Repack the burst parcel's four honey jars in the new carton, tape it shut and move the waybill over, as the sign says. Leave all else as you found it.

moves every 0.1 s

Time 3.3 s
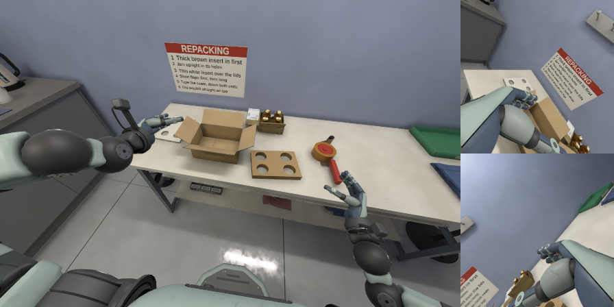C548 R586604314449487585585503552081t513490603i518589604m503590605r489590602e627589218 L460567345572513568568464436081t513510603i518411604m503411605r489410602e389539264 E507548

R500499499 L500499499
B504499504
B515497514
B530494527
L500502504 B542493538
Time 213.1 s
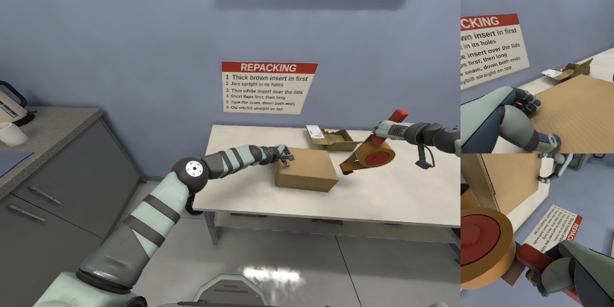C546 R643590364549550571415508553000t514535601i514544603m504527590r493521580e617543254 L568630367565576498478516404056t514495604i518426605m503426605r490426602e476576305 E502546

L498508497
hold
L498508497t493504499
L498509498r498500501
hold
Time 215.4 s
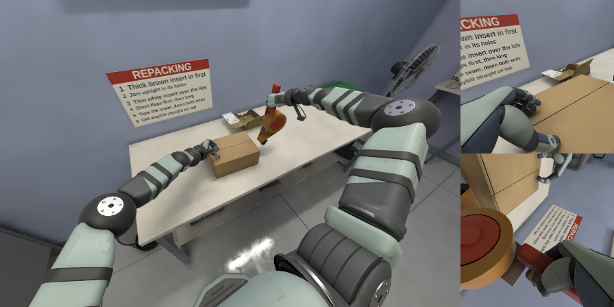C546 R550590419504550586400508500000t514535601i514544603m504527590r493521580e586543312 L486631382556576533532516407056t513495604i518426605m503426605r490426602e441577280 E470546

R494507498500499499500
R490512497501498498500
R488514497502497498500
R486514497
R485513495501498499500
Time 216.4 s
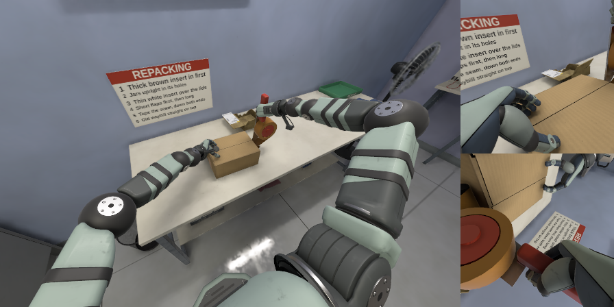C546 R539599416502547588401512496000t514535601i514544603m504527590r493521580e584545315 L486631382556576533533516407056t513495604i518426605m503426605r489426602e441577281 E470546

hold
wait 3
R498499501 Lr498497500
hold
hold
R499499499
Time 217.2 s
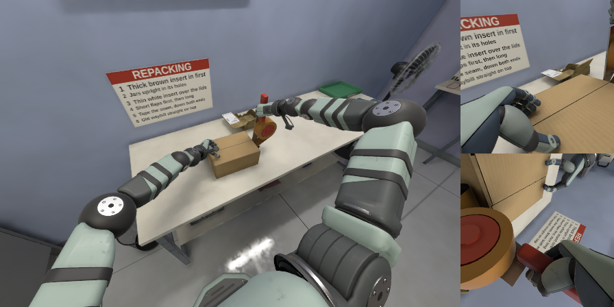C546 R539599416502547588401512496000t514535601i514544603m504527590r493521580e584545315 L486631382556576532532516407056t513495604i518426605m503426605r489426602e441577280 E470546

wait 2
R499499499499500502500
R499499499498500504500
R499498499497500505500
R499498499497500505500
R499498499497500505500
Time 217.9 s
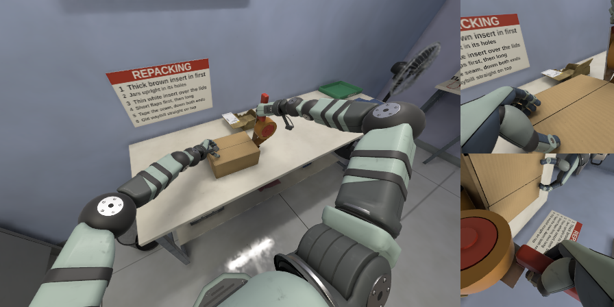C546 R539599416499550587400506496000t514534602i514543603m504526589r493521580e585546315 L486631382556576532532516407056t513495604i518426605m503426605r489426602e441577280 E470546

R498499498497500506500
R497499498497500507500
R498499498497500507500i502490496
R498498498497500506500
R497498497497500505500 Lr498497501
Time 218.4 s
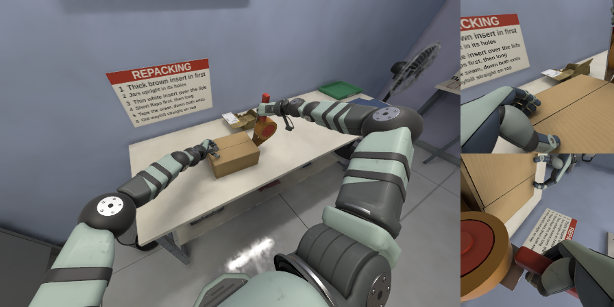C546 R540599417496552586400499496000t513533602i516542603m504526589r493521580e586549315 L485631382556576532532516407056t513495604i518426605m503426605r489426602e440576280 E470546

R496498497497500505500
hold
R496498497497499505500
R499499499500500500500
Lr497496501
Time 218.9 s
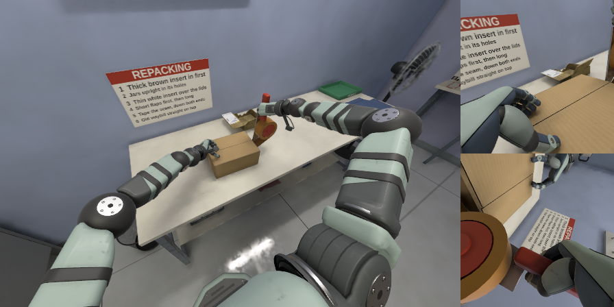C546 R540599417495552586400498496000t514532602i517542603m504526589r492521580e586549315 L485631382556576533533516407056t513495604i518426605m503426605r490426602e440576280 E470546

hold
hold
R498498498 Lt493503498
R496498497
R494497495499502504500
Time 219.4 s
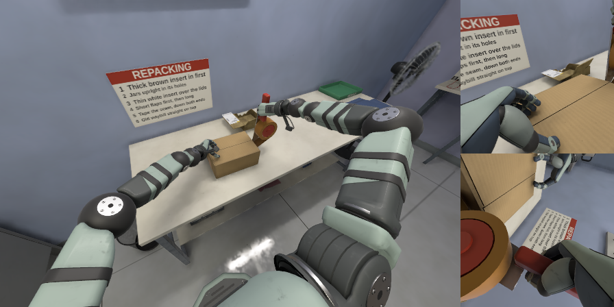C546 R540599417496551586400498497000t514533602i517542603m504526589r493521580e586549315 L485631382556576533533516407057t512496603i518426605m503426605r489426602e441577280 E470546

R492493494499503504500 Lt493502499
R491488494 Lt494501500
R489485494499501502500 Lt494500500
R488484494500500501500 Lt495499500
R488486494500500500500
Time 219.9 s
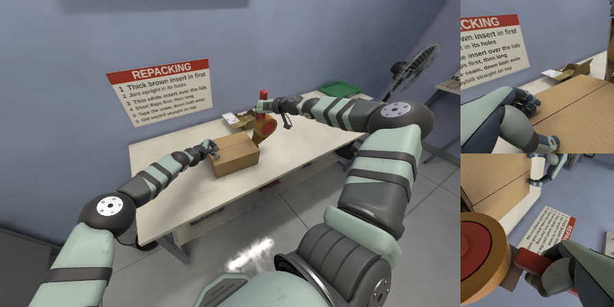C546 R537594415499549587400500499000t513532602i517541603m504526589r492521581e586545314 L485631382556576533532516407056t512495604i518426605m503426605r489426602e440576280 E470546

R488490494500500499500 Lt495499499
R487493494500500499500
R487494494500500499500 Lt495498500r498497500
R487494494500500499500 Lt496498500
R487495494500500499500
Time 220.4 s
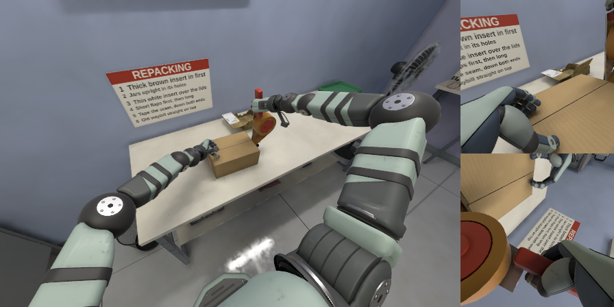C546 R532591413504546589400509499000t513532602i517541603m504526589r492521581e583540313 L485631382556576532532516407056t512495604i518426605m503426605r490425602e440576280 E470546

R487495493500500499500 Lt496498500
R487495493500500499500 Lr497498501
R487495494500500499500
R487495494500500499500 Lt496498501r497499501
R487494494500500499500 Lt496497501
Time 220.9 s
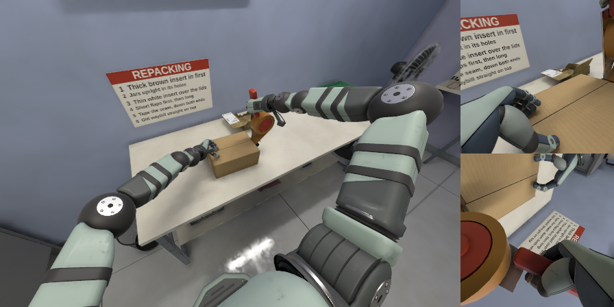C546 R528590411508542590402518500000t513532602i517541603m504526589r492521581e579535312 L485631382556576532532516407055t512494604i518426605m503426605r490425602e440576280 E470546

R487494494500500498500
R487494494501500499500e497497500 Lr497499500
R487495493501500499500
R488495493500500499500
R487495494500500499500 Lt496499500
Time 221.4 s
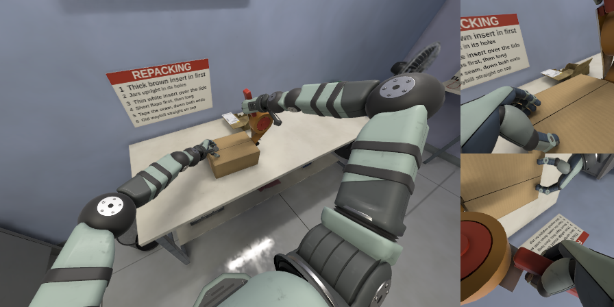C546 R524588409511538592404526501000t513532602i517541603m504526589r492521581e575532311 L485631382556576532532516407054t512493605i518426605m503426605r489425602e440577280 E470546

R486496493500500499500 Lr497499500
R486496493500500498500 Lt496501499r497500500
R486495493501500498500 Lt496502499
R486497493500500499500
R487499494500500499500 Lt496503500r497500501
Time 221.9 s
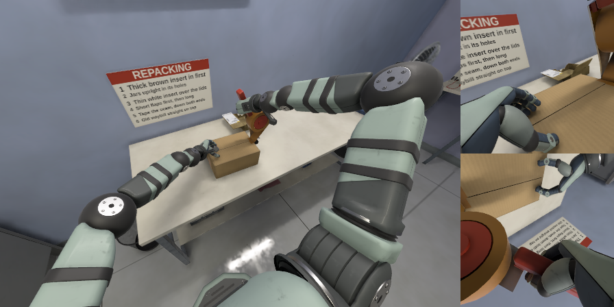C546 R518586407514532594406535502000t513532602i517541603m504526589r492521580e570528311 L486631382556576532532516407053t513492604i518426605m503426605r489425601e441577281 E470546

R488501494500500498500
R488501493500500498500 Lt496503500
R487500493501500498500 Lt496503500r497500501
R488500494501500498500 Lt496504500
R490501495500500498500 L500509497
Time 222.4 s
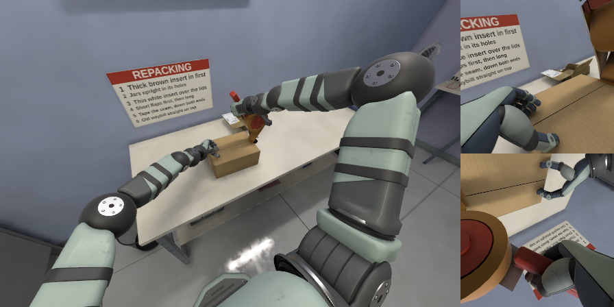C546 R514586405516527595410543503000t514532602i517542603m504526589r492521580e564525311 L486631382556576532532516407054t513493605i518426605m503426605r490426602e441577281 E470546

R492503495500501497500
R493504496501501497500 Lt496505499
R493505496501500497500 Lt496506499
R492504496500500497500 Lt496507499r497501501
R489504495500500497500
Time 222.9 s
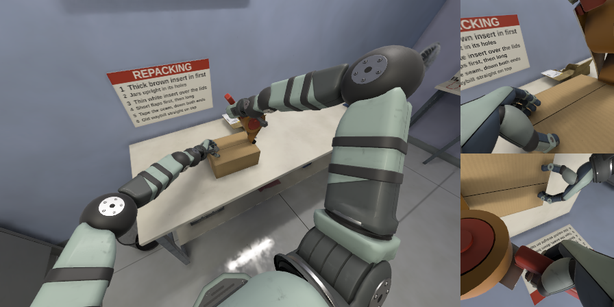C546 R509587403518523595413550505000t514533602i517542603m504526589r493521580e559523311 L486631383556576533532517407054t513493604i518426605m503426605r490426602e441577281 E470546

R486503494500500498500
R485503493500500499500 Lt496507499
R485502493500501500500e490501502
R485502493500501499500
R485502493500500500500
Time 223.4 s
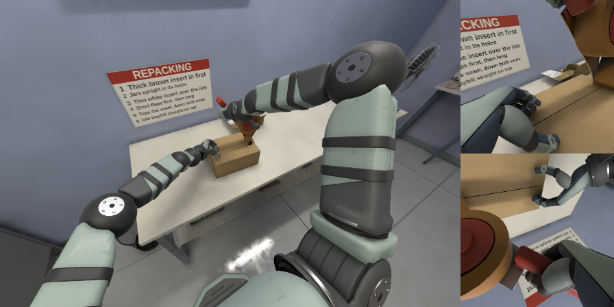C546 R502588400520521596416553506000t514533602i517542603m504526589r493521580e552521311 L486631383556576533532517407055t513494604i518426605m503426605r490426602e441577281 E470546

R485502493500500500500 Lr497500500
R486502494500500500500
R489502495500500500500
R494501497
R498501499 Lt497505499
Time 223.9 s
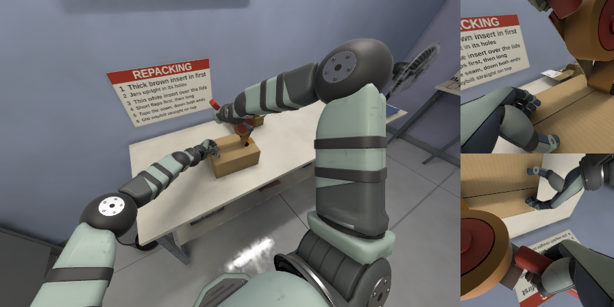C546 R497588397520520596417555506000t514533602i517542603m504526589r493521580e546521310 L486631383556576533532516407055t513494604i518426605m503426605r490426602e442577281 E470546

hold
Lt497505500
L500497499499500500500t499498501i500504500m500503500r499504500
L500493498t500496501i500505500m500505500r500505500
L502490495501501500500i500505500
L505489490506503502500t501496500i500505500m500505500r501505500
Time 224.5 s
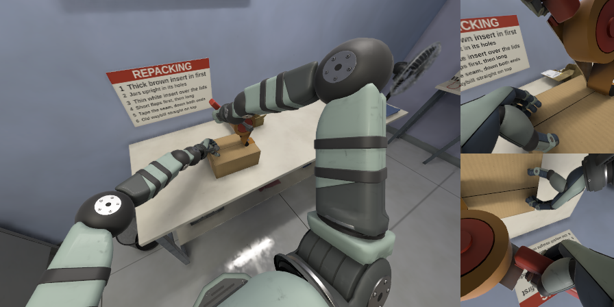C546 R497588397520520596417555506000t514533602i517542603m504526589r493521580e546520309 L487629381556577532531516406048t512491605i518431605m503430605r489430602e441574280 E470546

L507490486511505505500t500496500i500505500m500505500r500505500
L510495483514506506500t500496500i500505500m500505500r500505500
L511497482515507506500t500496500i500505500m500505500r500505500
L511499482515507506500t500496500i500505500m500505500r500505500
L511500482516507506500t500496500i500505500m500505500r500505500
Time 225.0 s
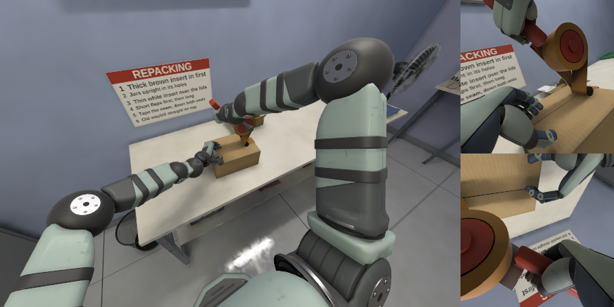C546 R497588397520520596417555506000t514533602i517542603m504526589r493521580e546520309 L492626374552573545518541411036t513486605i518438605m503438605r489437602e433571278 E470546

L511500482516507507500t500496500i500505500m500505500r500505500
L511500483515507506500t500496500i500505500m500505500r500505500
L510499485513506505500t500495500i500505500m500505500r500505500
L507503488510504504500t500495500i500505500m500505500r500505500
L504508492506503503500t500495500i500505500m500505500r500505500
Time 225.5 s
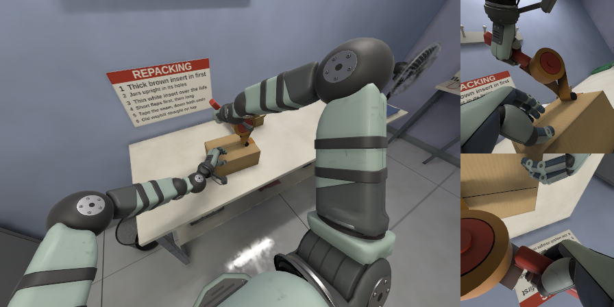C546 R497588397520520596417555506000t514533602i517542603m504526589r493521580e546520309 L496626367550566556505562422024t513481605i518445605m503444605r489444602e433572278 E470546

L503514495503502501500t500495500i500505500m500505500r500505500
L501515498t500495500i500505500m500505500r500505500
L500511499t500495500i500505500m500505500r500505500
L499505499t500495500i500505500m500505500r500505500
Lt500495500i500506500m500505500r500505500
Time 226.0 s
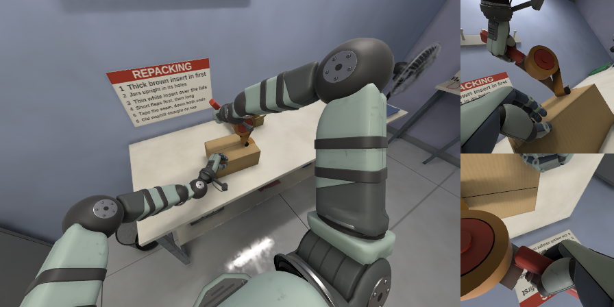C546 R497588397520520596417555506000t514533602i517542603m504526589r493521580e546520309 L497632365551564558503566425008t513473605i518453606m503453605r489452602e435577279 E470546

Lt500495500i500506500m500505500r500499500
L500501499t500495500m500504500r500499499
R502501499 L501501499t500494500
R505501499 L503501499500501500500t500494500m500501500 B500500503
R509501500500501501500 L507501499t501492497i499506498m500503499 B501500506
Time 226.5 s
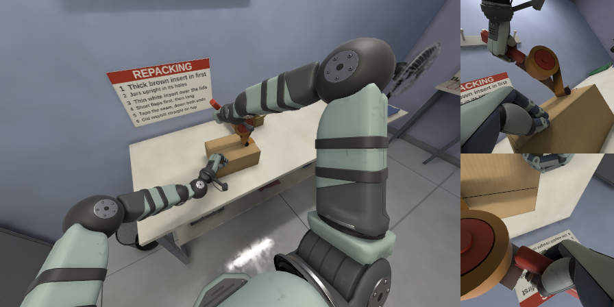C546 R498588397520520596416555506000t514533602i517542603m504526589r493521580e547520309 L498632366551564558502566425000t513467605i518458605m503456606r489451602e436577279 E470546

R513501500500502501500 L511501499500502500500 B501500509
R516501500499503501500 L514501499500503500500m500503498 B501500512
R520501500499503502500 L517501499499503500500 B501501515
R524500499500503502500 L519501499499504500500 B502501517
R526500498500504501500 L521501498500504500500 B502501519
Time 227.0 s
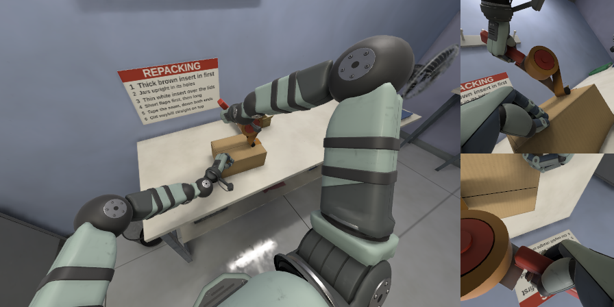C546 R507588397525520595417554510000t514533602i517542603m504526589r493521580e552519308 L505632365553564555498566425000t512467604i517460605m503456605r489451602e440578280 E470546

R528501498500504501500 L522501498500504500500 B502500520
R529501497500505502500 L523501497500504500500 B502500522
R531500496500505502500 L525501497500505500500e512509500 B502500523
R531500496499505501500 L525501497500505500500 B502501523
R530501495499505501500e522503496 L525501496499505500500 B503501523
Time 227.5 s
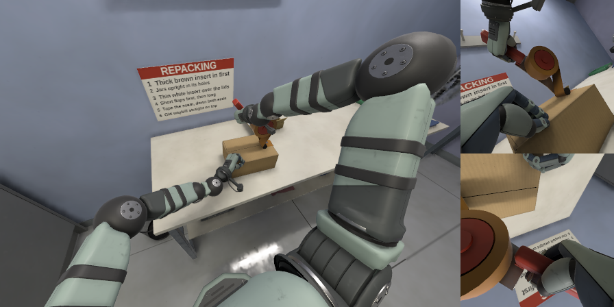C546 R522588396532520592418555517000t514533602i517542603m504526589r493521580e560518305 L518632364558564551492566425000t512467604i517460605m503456605r489451602e446581281 E470546

R530501495500505501500e523503496 L524501495499504500500 B503501522
R529500495500504502500e520502495 L523501495500504500500e510512499 B502500522
R527500495500504502500e517502494 L521501495500504500500e506518498 B502500520
R524501494500504501500e516503495 L520501495500504500500e504519498 B502501518
R521501495500504501500e514503495 L517501496500504500500e504517497 B502501516
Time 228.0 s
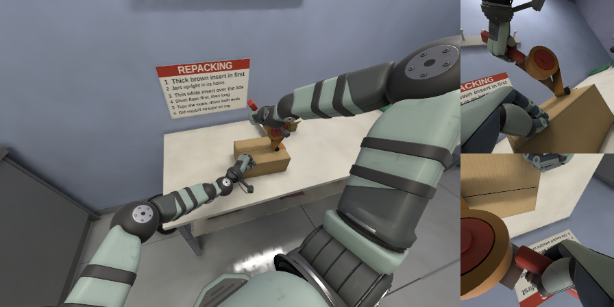C546 R536588393539520590419555523000t514533602i517542603m504526589r493521580e569518301 L530632362561564546487566426000t512467604i517460605m503456605r489451602e450587280 E470546

R518501495e512502495 L514501496500503500500e504516497 B501500514
R515500496500502502500e510502496 L511501496500502500500e504514497 B501500512
R512500497500502502500e508503498 L508501497e503511498 B501500508
R507500498 L505501498499501500500e502507498 B500500505
hold
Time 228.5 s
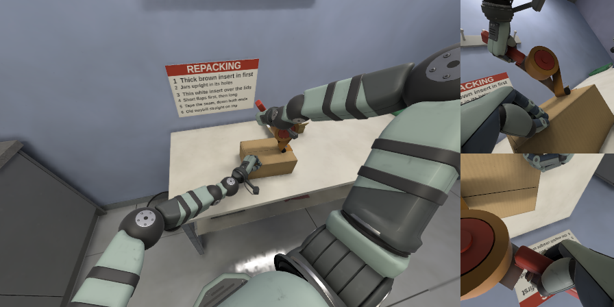C546 R543588392543520588420555526000t514533602i517542603m504526589r493521580e573518298 L536632361563564544484566427000t512467604i517460605m503456605r489451602e452592279 E470546

hold
L500501499500500501500
hold
hold
R500499499500500500500 L500500499500500500500
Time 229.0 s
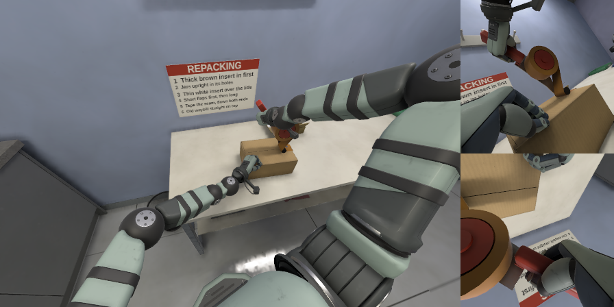C546 R543588392543520588420555526000t514533602i517542603m504526589r493521580e573518298 L536632361563564544484566427000t512467604i517460605m503456605r489451602e452592279 E470546

L500502499
L500504499
hold
L500505499
hold
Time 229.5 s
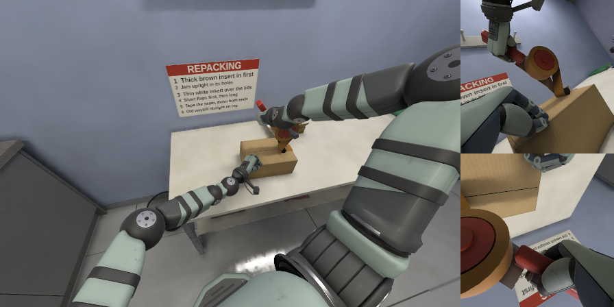C546 R543588392543520588421555526000t514533602i517543603m504526589r493521580e573518298 L536632361563564544484566427000t512467604i517460605m503456605r489451602e452592279 E470546

L500506499
hold
hold
Lt501494498
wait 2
R492501499
R484502499
R480502499
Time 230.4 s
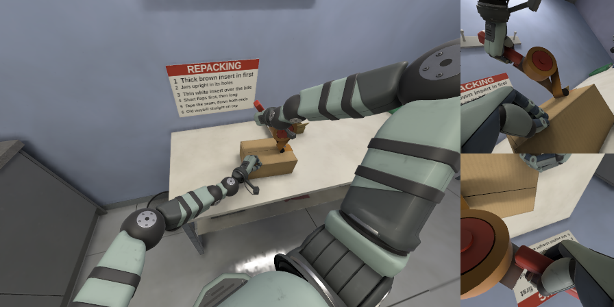C546 R540588392543519588421555526000t514533602i517542603m504526589r493521580e570518300 L535632361563564544484567427000t512467604i517460605m503456605r489451602e452593280 E470546

R479502499500499501500
R480503499
R480503499500499501500
R479504498
R479504497500500501500
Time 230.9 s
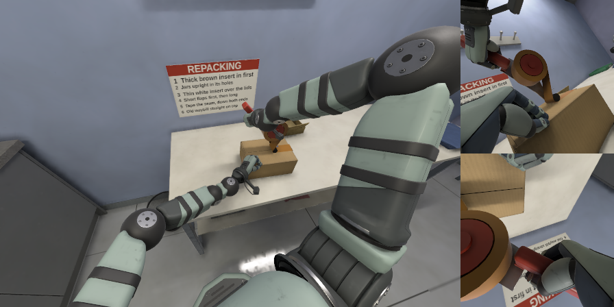C546 R530589391542518589422557526000t514533602i517542603m504526589r493521580e560517303 L536632361563563544484567427000t512467604i517460605m503456605r489451602e452593280 E470546

R479503497500500501500
R479503497500500501500
R479503496499500501500e484502506
R479504496499500501500
R480504496500500501500
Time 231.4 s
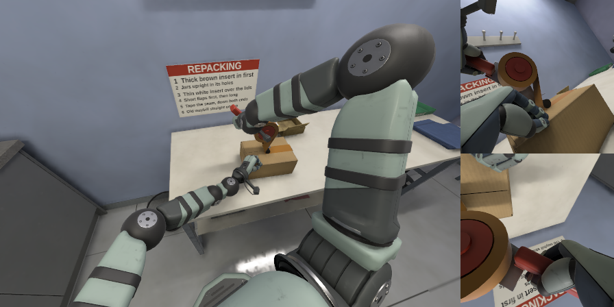C546 R520590390543517589423559526000t514533602i517542603m504526589r493521580e550516305 L536632361563563544484567427000t512467604i517460605m503456605r489451602e453593280 E470546

R479503496500500501500 Le499507498
R479503496
R479503496500500502500
R480504496500500501500
R479503496
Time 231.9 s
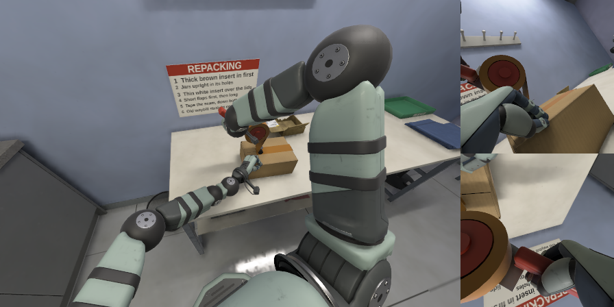C546 R509591388543514589426562527000t513533602i517542603m504526589r493521580e538517305 L536632361563563544484567427000t512467604i517460605m503455605r489451602e452594279 E470546

R479503496499500502500
R479503496499500502500 L500506499
R480504496500500501500
R479504496
R479504496500500502500 L500506500
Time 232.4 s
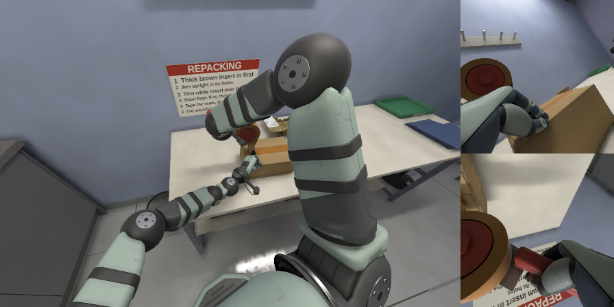C546 R498592386544512589428564527000t513532602i517542603m504526589r492521580e527519304 L536632361563563545484567427000t512466604i517460605m503455605r489451602e452594279 E470546

R480503496499500501500
R481503497500499500500
R482503497500500498500
R487503498501500496500
R491503499501500495500e487508501
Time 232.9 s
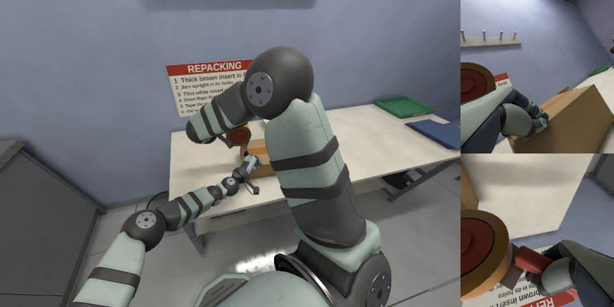C546 R489593385544508589432569527000t514533602i517542603m504526589r493521580e517522302 L536632361563563544484567427000t512467604i517460605m503455605r489451602e452594279 E470546

R495502499501500494500e489507501
R496501499502500493500
R496501499502500493500
R496501499502500492500
R496501499501500492500
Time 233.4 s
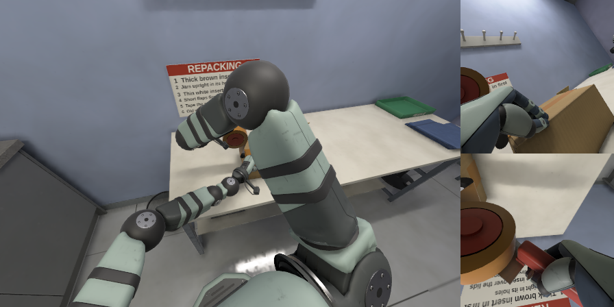C546 R486594384545500589443577529000t515537601i517545604m504525588r493519578e510525301 L536632361563563544484567427000t512467604i517460605m503455605r489451602e452594279 E470546

R496501499501500492500t499514494i500487494
R496500499502500492500t499512495i500486494m500497496r500498497
R499499500501500493500
R498499499500500496500t499513494i495487494r500499497
hold
